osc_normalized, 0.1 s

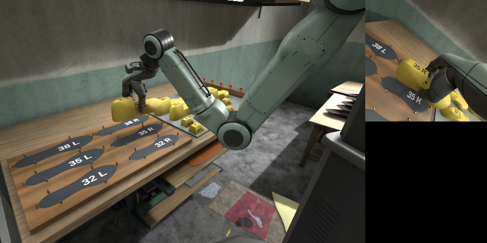R 435 401 137, 0 0 -100, 89 45 0, 39, tips 20 27 149, 31 84 150, 8 86 150, -14 51 68. Base. Camera -256 448 444, 83 -28 -48, -31 -95 2

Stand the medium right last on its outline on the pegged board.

[-0.030, 0.016, -0.099, 0.000, 0.004, 0.008, 0.58, 0.000, 0.000, 0.000, 0.000, 0.000, 0.000, 0.000, 0.000, 0.000, 0.000, 0.000, 0.000, 0.000, 0.000, 0.000]
